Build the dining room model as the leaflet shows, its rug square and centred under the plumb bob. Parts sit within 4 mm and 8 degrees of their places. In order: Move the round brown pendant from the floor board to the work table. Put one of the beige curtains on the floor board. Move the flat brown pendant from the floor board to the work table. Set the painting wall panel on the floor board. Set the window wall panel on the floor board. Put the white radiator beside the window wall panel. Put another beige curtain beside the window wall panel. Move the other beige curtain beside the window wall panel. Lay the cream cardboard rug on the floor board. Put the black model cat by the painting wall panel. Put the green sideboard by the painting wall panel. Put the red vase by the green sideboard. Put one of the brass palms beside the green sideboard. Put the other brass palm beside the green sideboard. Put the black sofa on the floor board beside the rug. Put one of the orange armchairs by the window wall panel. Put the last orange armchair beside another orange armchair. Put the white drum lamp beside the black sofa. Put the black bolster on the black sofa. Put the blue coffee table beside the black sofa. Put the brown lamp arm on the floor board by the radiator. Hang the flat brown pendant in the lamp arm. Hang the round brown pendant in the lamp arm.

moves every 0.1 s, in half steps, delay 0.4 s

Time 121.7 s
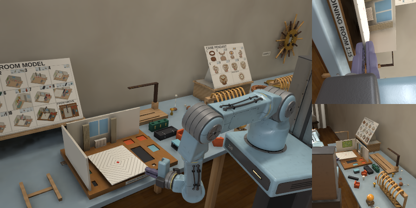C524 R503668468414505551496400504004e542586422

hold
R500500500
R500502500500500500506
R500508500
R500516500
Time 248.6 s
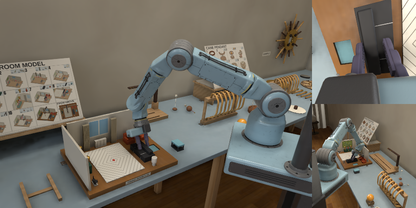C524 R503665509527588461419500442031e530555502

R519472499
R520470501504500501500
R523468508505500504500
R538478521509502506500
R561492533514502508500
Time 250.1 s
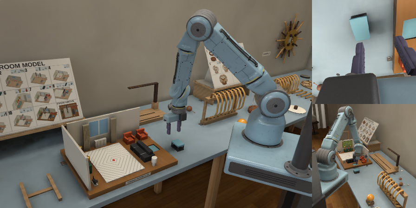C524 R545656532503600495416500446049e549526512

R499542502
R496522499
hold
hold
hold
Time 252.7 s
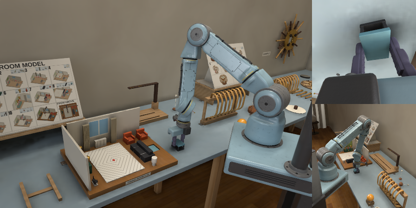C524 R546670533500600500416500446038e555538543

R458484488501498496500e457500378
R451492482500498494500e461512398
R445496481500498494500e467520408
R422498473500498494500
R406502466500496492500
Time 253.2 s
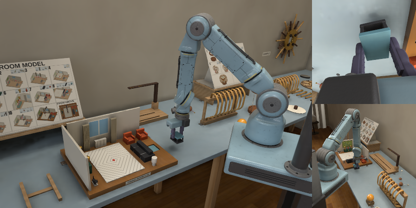C524 R540661531503600500417502445038e546531513

R415502470500496492500
R437506479
R468522489501500498500
R488534497
R498526499
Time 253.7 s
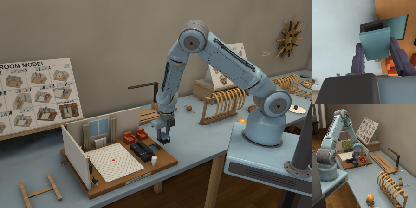C524 R521661524509600500419507442038e537540488

hold
hold
hold
R500502500
R501506498
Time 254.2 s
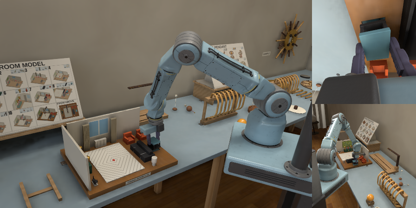C524 R515666523511599500419509442038e534546487

R501510498502500501500
R500508500
R496506501
R493504502499500502500
R498508501499500512500
R502510499500500523500
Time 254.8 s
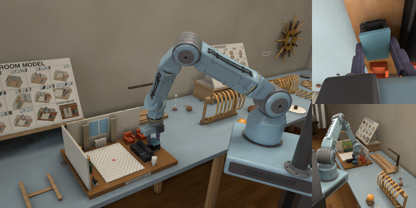C524 R515667522510599501419509442038e533547486

R502508499500500516500
R502506499
hold
hold
hold
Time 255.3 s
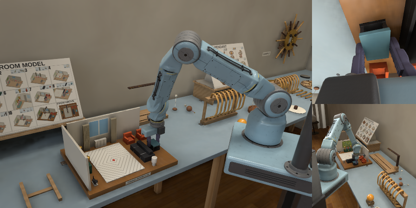C524 R515669523500600501418501442038e535544495

R500502500500500500510
hold
hold
hold
hold
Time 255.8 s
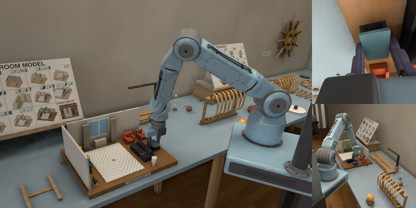C524 R515670522500600501418500442040e535544495

hold
R502492501
R503484503
R505474505
R502466507500500500485
R501462511502500501500
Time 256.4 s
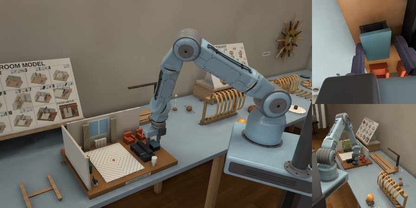C524 R515669523500600501418500442049e535544495

R503460519505500505500
R499440525512504518500
R494422529519506528500
R492432531522506527500
R493452540521508522500
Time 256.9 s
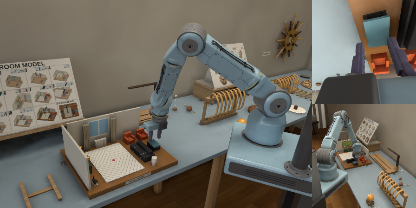C524 R516659526496600504418499442034e539537494

R493462542521508522500e554462600
R493462556526512526500e548474596
R490464576533518530500
R487468592539526531500
R488468611547542534500
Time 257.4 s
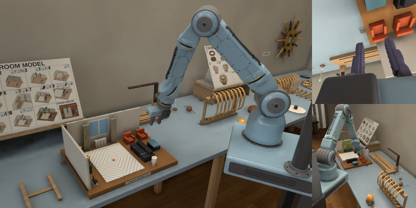C524 R514643536474593524416490447034e554521509

R490466626552556531500
R495468631546568521500
R499470624536574512500e456546494
R502472615519576505500e477542531
R503478602504572501500e497538565
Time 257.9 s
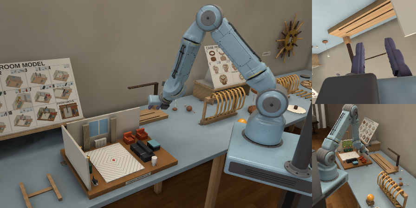C524 R512634565470566569405482475034e555523520

R505482595492568500500e503538573
R502486583482560499500e505538566
R499484581475556501500e507542566
R500486577472546505500e513542568
R498488568471534509500
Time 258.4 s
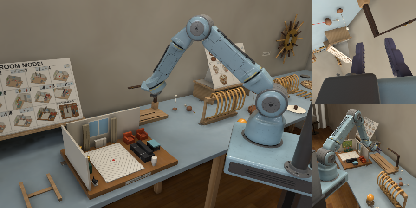C524 R513628591515558580408480532034e550534530

R495488565473530509500
R495488565473528507500
R495490557477520508500
R495488550481514509500
R495490548483512508500
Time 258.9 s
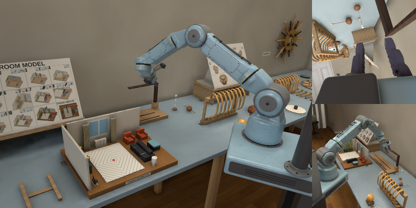C524 R512624613540578548432491573034e553546547

R500504546486510505500
R506516539491506504500
R508514525
hold
hold
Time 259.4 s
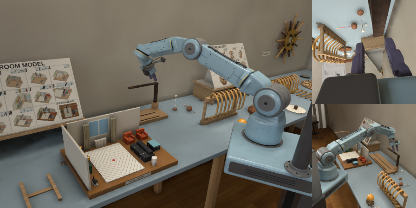C524 R511623625540587530441499581034e553564558

hold
R506518508
R515536512
R517538513
R512526508
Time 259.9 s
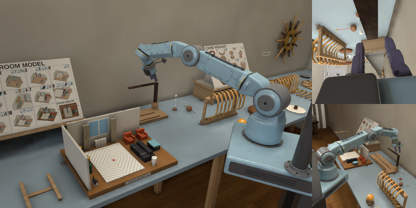C524 R512625628540588528442500582034e553569560

R505514505
R498504506
R496500505
hold
hold
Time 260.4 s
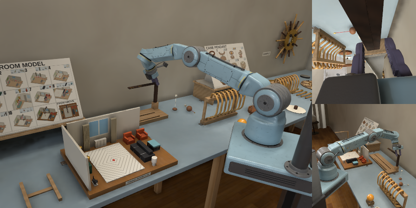C524 R516632631540588528442500582034e554571562

R500498500500500500466
hold
R500500500
hold
hold
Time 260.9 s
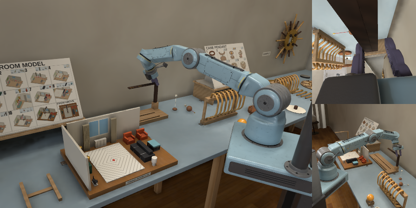C524 R515632631540588528442500582026e554573562

hold
hold
hold
R500476500
R500452500
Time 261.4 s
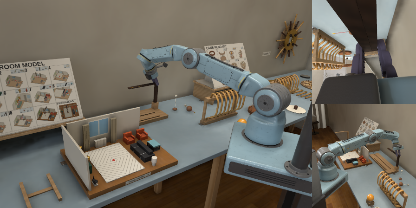C524 R515632631540588528442500582020e554572562

R500438500
R499444498
R495456488
R487470472499496502500
R469484448495488503500
R450494426491480504500
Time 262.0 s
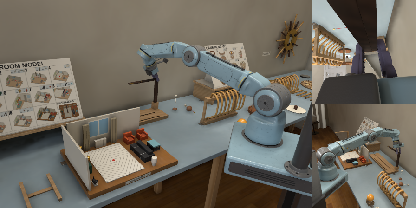C524 R515623631540588528442500582020e554568561

R434500409488470505500e493452465
R428500399488460507500e497450466
R425500396487454509500
R425500396487450509500
R426500399489446509500
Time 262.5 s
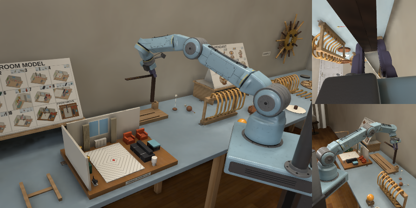C524 R505617616533590528431503572020e553556554

R431500404491446510500
R430500406493444511500
R430498406495444509500
R430498406497444510500
R428500406499444510500e487496478
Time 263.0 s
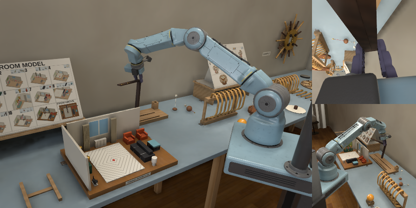C524 R487617591514594530407503537020e551545545

R427500403502446509500e484502475
R426498399504448509500e478506467
R425498396506450510500e472510459
R428498399508456508500e468516456
R434498407507466506500
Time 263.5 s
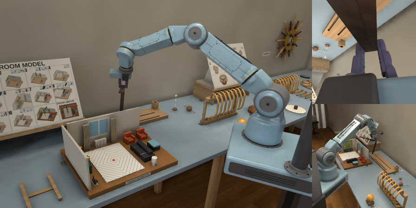C524 R467617565491595528401495485020e548543537

R443502420505474505500
R465512447503484505500
R485520473
R496514491
R501506498
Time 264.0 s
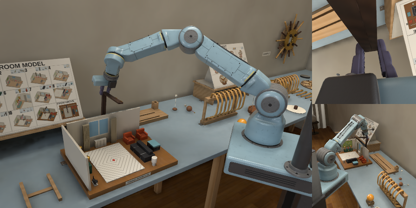C524 R448617539473593527416491447020e539548525

hold
hold
R500504500501500498500
R500508500
R500510500
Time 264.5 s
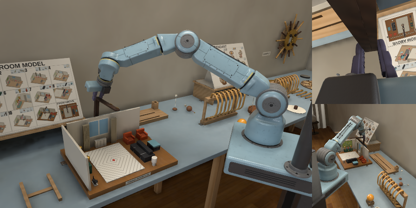C524 R445620533470592526419490443020e538549524

R502508501
R502504507
R502502509
R499500498507500498500
R497502482516500496500
